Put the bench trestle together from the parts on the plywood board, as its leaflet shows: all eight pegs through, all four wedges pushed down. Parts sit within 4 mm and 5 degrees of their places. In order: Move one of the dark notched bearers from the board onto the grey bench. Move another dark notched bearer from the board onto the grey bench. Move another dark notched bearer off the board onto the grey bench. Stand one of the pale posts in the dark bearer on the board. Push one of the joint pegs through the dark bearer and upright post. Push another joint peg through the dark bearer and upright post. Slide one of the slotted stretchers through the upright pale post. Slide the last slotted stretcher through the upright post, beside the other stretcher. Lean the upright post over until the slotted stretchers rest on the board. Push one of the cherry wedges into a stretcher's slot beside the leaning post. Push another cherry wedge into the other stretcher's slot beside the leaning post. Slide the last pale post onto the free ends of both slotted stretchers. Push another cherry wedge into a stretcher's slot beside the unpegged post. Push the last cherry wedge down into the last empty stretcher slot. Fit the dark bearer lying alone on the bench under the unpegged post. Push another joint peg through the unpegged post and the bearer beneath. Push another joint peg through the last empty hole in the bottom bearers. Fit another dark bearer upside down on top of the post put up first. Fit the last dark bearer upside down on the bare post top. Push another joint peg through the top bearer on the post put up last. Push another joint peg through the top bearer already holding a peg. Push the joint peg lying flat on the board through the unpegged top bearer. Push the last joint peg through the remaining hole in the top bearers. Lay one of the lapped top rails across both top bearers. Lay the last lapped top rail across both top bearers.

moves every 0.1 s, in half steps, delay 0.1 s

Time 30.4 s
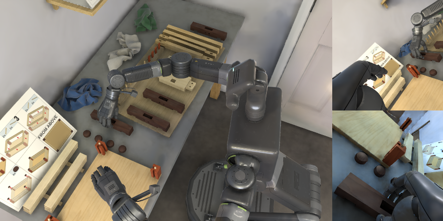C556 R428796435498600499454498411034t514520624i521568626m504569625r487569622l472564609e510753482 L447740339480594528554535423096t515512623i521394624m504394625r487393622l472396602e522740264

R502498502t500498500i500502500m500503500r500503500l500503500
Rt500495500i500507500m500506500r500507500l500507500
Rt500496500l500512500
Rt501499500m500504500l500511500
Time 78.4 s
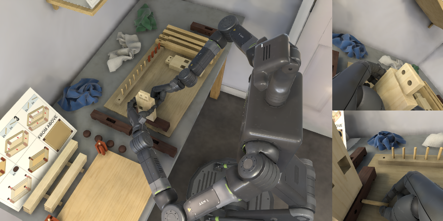C556 R475798459462574444417500555000t516538624i517555626m506545563r490542556l478542551e568735521 L468766439547527584587501451074t517497625i522408625m505408625r489408622l472410609e502766318

R498498494
R498498494
hold
R498498496
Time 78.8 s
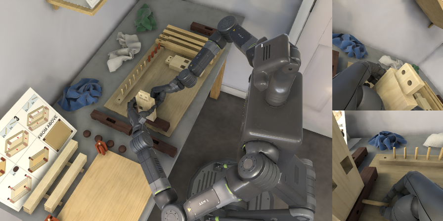C556 R475798457462574444417500555000t516538624i517555626m506545563r490542556l478542551e567735521 L468766439547527584587501451074t517497625i522408625m505408625r489408622l472410609e502766318

R498498494
R495498490
R495498490
R493500488
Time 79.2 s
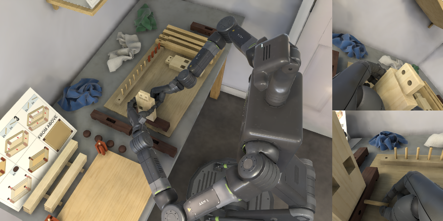C556 R474798456462574444417500555000t516538624i517555626m506545563r490543556l478542551e566736520 L468766439547527584587501451074t517497625i522408625m505408625r489408622l472410609e502766318

R493500488 Lt495466496m500509500
R493498488
R495498490
R493498488
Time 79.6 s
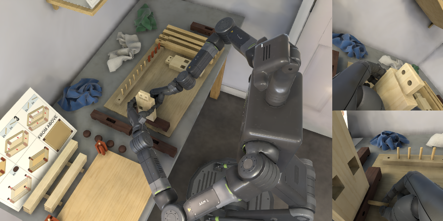C556 R473798454462574444417500555000t516538624i517555626m506545563r490542556l478542551e564737519 L468766439547527584587501451074t516497625i522408625m505408625r489408622l472410609e502766318

R493500488
R493498488
R495498488
R495498488
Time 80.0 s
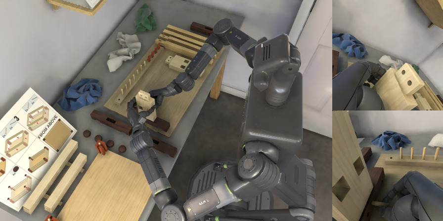C556 R472798452462574444417500555000t516538624i517555626m506545563r490543556l478542551e562738519 L468766439547527584587501451074t516497625i522408625m505408625r489408622l472410609e502766318

R495500488
R493500488
R493498488
R493498490
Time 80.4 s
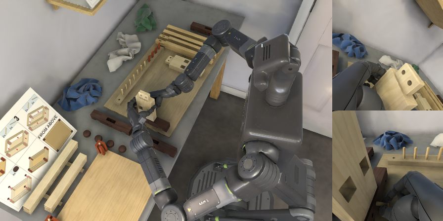C556 R471798450463574444417500555000t516538624i517555626m506545563r490542556l478542551e560738517 L468766439547527584587501451074t516497625i522408625m505408625r489408622l472410609e502766318

R495498492
R498498494
hold
hold
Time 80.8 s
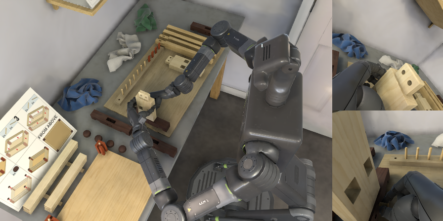C556 R470798449462574444417500555000t516537624i517555626m506545563r490542556l478542551e559739517 L468766439547527584587501451074t516497625i522408625m505408625r489408622l472410609e502766318

hold
R500500498t501504499i500495498
Rt499500500i500499500
Rt500499500i500501500
Rt500499500i500502500
Rt501498500i500502500
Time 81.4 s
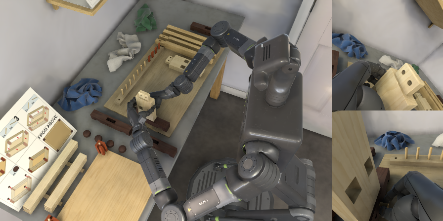C556 R470798449462574444417500555000t515536625i517556626m506545563r490542556l478542551e559739517 L468766439547527584587501451074t516497625i522408625m505408625r489408622l472410609e502766318

Rt501497500i500503500
Rt500492500i499508500m500500502r500500503l501498502
Rt500491500m500499507r500499504l500499503
Rt500492499i499504499m500500505r500497504l501498505
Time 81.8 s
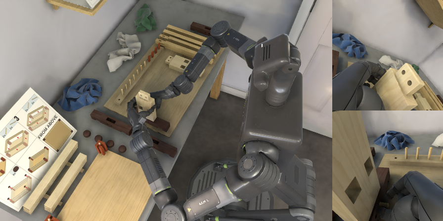C556 R470798449462574444417500555007t515531624i516562626m506545565r490542558l478541552e559739517 L468766439547527584587501451074t516497625i522408625m505408625r489408622l472410609e502766318

Rm500500502r500499505l500499504
Rm500500502r500499505
Rt500501500m500501503r500500504l500500502
Rt500503501m500500502
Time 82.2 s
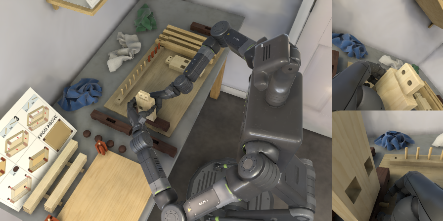C556 R470798449462574444417500555014t515525623i516564625m506544570r490540564l478540557e559739517 L468766439547527584587501451074t516497625i522408625m505408625r489408622l472410609e502766318

R500498500m500500502l500500502
R502496504m500500502r500500501
R507494512m500500502e507486508
R505488520504498500500t500502500m500500502l501499501
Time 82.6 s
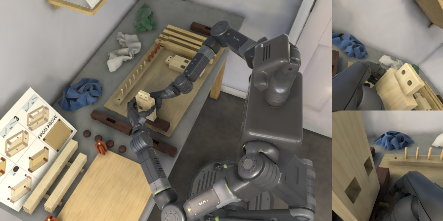C556 R470798449462574444417500555011t515528624i516564625m506544572r490540566l478540559e560738517 L468766439547527584587501451074t516497625i522408625m505408625r489408622l472410609e502766318

R502480526510492501500
R492466527522486502500t500501500m500499501
R482454523534478504500
R469444522542472503500
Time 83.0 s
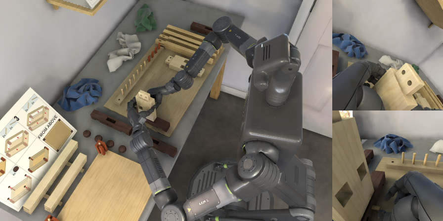C556 R470794455465578449413493549009t515529624i516564625m506544574r490540566l479539560e560731520 L468766439547527584587501451074t516497625i522408625m505408625r489408622l472410609e502766318

R463444521548468505500
R459452519550468505500e461430491
R459464517552468504500e459440485
R459476517552466504500e459446481
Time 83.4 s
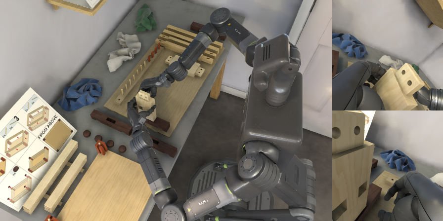C556 R463785460471591470406478525009t515529624i516564625m506543574r490540566l479539560e553718518 L468766439547527584587501451074t516497625i522408625m505408625r489408622l472410609e502766318

R461490517552466504500e463458480
R461496519553466506500e460462477
R461498519553466506500
R463498519553466506500
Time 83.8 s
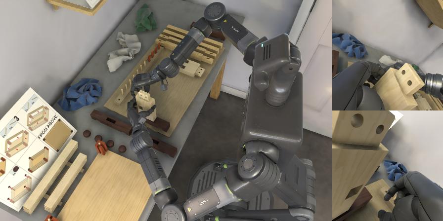C556 R455783464471596497405471493009t515529624i516564625m506543574r490540566l479539560e546710514 L468766439547527584587501451074t516497625i522408625m505408625r489408622l472410609e502766318

R463498517552468504500
R463500517552468504500
R463500519553466506500e470488476
R463500519553466506500e477504482
